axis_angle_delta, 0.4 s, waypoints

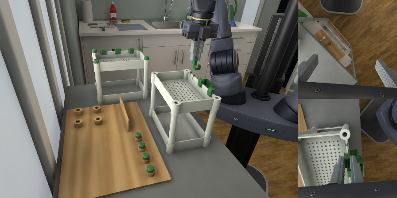R 294 -275 269, 0 0 -100, -70 72 0, 10. L 366 91 292, 0 0 -100, 0 100 0, 110. Base. Camera 991 -99 506, -76 -39 -52, -48 88 4

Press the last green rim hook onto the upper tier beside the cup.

right position: 0.1 0.0 -1.4; rotation: -0.01 -0.16 0.99 1.5; gripper: 0.0
left position: 0.1 0.0 0.0; rotation: -0.42 -0.90 -0.04 0.1
base: 0.0 0.0 0.0
